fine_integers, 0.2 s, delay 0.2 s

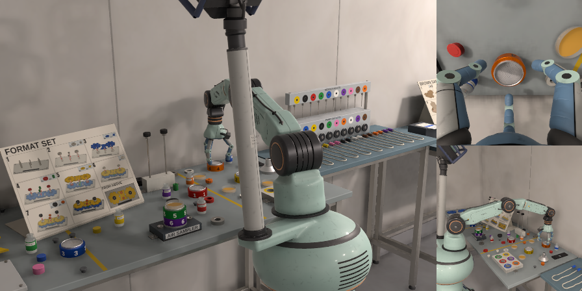R 645 -189 899, 0 1 -100, 50 86 1, 87, tips 0 -52 147, 45 26 146, -45 26 146. Base. Camera -1051 988 1539, 79 -55 -27, -58 -81 -2
64520,-18914,89903,-8168,-30315,-131,8738,0,-5175,14655,4454,2588,14631,-4508,2552,14612,0,0,0

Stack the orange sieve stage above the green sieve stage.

64771,-19049,87294,-8168,-30316,-130,6322,0,-3918,14658,3318,1966,14632,-3363,1928,14613,-14,25,-1
